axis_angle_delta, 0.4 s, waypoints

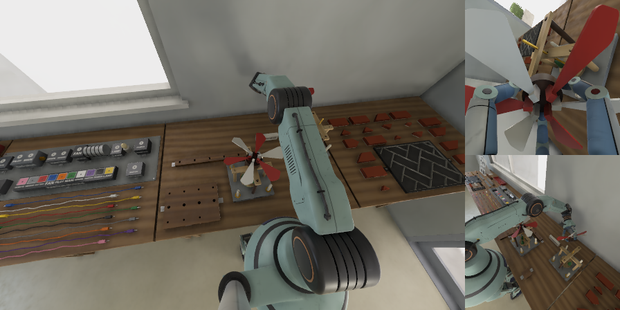R 579 -222 183, -40 -80 -45, 20 41 -89, 59, tips 0 -37 146, 32 19 146, -33 19 146. Base. Camera 35 200 755, 51 -7 -86, -15 -99 0

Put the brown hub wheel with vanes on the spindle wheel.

position: 0.5 0.8 1.2; rotation: -0.73 0.66 -0.16 0.1; gripper: 4.4; thumb: 0.0 1.3 -0.4; index: -1.4 -0.9 -0.5; middle: 1.4 -1.1 -0.5
base: 0.0 0.0 0.0
